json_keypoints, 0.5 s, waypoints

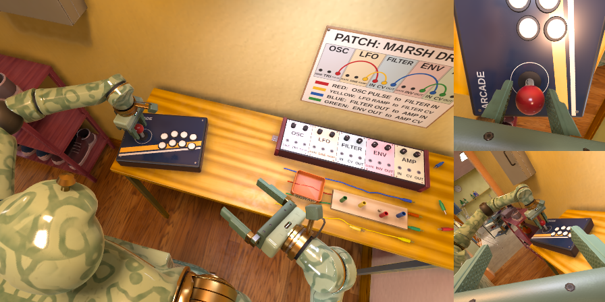R 318 -268 327, 49 86 -12, 80 -50 -33, 110. L 545 150 100, -1 0 -100, -100 6 1, 46. Base. Camera 141 -281 897, 44 13 -89, 24 -97 -2
{"right": {"points": [259.1, -370.9, 341.5, 266.7, -234.9, 349.1, 370.3, -300.3, 305.7]}, "left": {"points": [545.7, 150.0, 220.1, 511.8, 151.6, 100.4, 577.8, 147.6, 99.9]}, "base": [0.0, 0.0, 0.000]}

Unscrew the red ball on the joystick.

{"right": {"points": [258.8, -370.9, 341.2, 266.3, -234.9, 348.9, 370.0, -300.2, 305.5]}, "left": {"points": [544.5, 151.7, 220.1, 530.3, 181.2, 99.8, 557.2, 119.6, 100.3]}}
